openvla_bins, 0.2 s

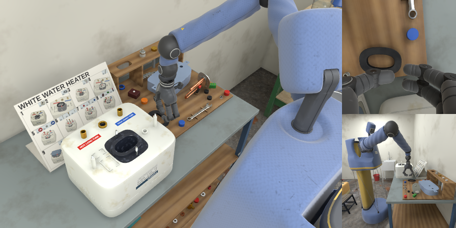R -28 7 1459, -6 71 70, 54 61 -58, 14, tips 0 -20 158, 15 17 159, -15 17 159. Base. Camera 1113, 7 -71 -70

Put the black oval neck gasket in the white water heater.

128 137 138 128 126 125 49 128 128 128 128 129 128 128 129 128 128 128 128
